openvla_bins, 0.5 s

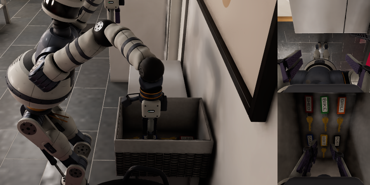R 35 130 984, 0 84 55, 1 55 -84, 39. L -100 -251 1247, 0 84 55, -2 55 -84, 120. Camera 725, 0 -83 -55

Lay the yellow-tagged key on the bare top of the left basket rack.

130 157 147 128 129 130 83 128 128 128 128 128 128 255
